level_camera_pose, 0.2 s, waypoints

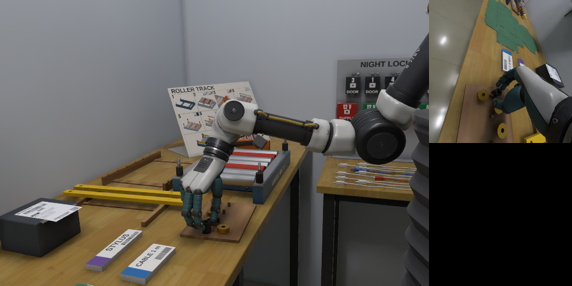R -32 345 753, 0 100 0, -67 0 -74, 29, tips 15 25 124, 24 69 126, 6 69 125, -10 40 66, -21 39 59. Base. Camera 380, -1 22 97, 100 4 0
R492586438500600500433500426029t500500500i500500500m500500500r500500500l500500500 B500500500

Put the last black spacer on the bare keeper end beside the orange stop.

R492586438499600500433499426007t500511500i500488500m500489500l500500498
